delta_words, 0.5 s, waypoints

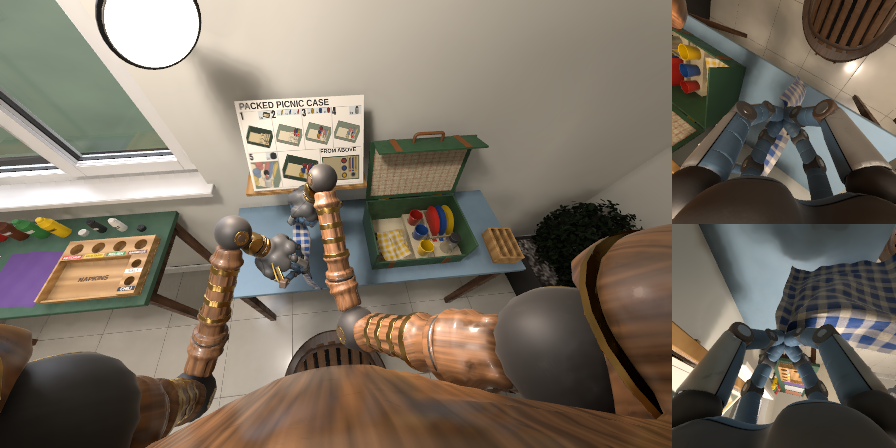R -141 711 485, -37 91 16, -62 -11 -78, 5, tips 0 -13 175, 11 1 173, 2 11 173, -8 -2 172. L -123 711 282, 42 91 5, -23 16 -96, 2, tips 0 11 174, 11 -1 175, 2 -11 174, -9 1 173. Base. Camera 1005, 0 84 54, 100 0 0

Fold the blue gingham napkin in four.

R right 8 up 17 away 2 tipaway 1 ccw 1 tipleft 1 close 5t500522485i470499476m498471478r527502479 L right 12 up 18 tipaway 1 cw 3 close 2t500478484i466501472m498532474r531499475 B500500500
